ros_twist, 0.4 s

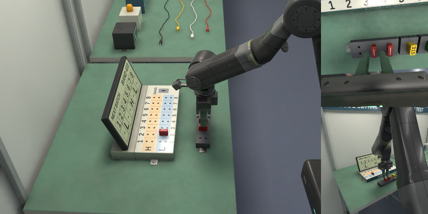R 495 -229 70, 0 0 -100, -5 -100 0, 24. Base. Camera 544 747 947, 7 -77 -64, -100 -4 -7

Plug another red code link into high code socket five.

twist: {linear: {x: 0.000, y: 0.002, z: -0.037}, angular: {x: 0.00, y: 0.00, z: 0.00}}
gripper: {position: 0.024}
cmd_vel: {linear: {x: 0.000, y: 0.000}, angular: {z: 0.000}}
